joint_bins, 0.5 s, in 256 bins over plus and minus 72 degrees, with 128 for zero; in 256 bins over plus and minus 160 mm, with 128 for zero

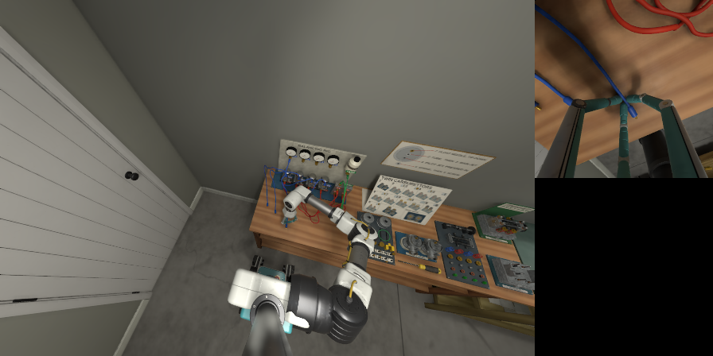R joints 56 27 -83 90 -116 84 32, 416 -20 14, -9 0 -100, -85 -52 8, 7, tips 0 -10 200, 10 6 201, -7 4 201. Torso joints 534. Base. Camera 40 11 1183, 49 13 -86, 25 -97 0

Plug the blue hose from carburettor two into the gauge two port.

131 129 130 133 131 132 130 27 128 142 122 111 119 120 143 120 120 128 128 128 128
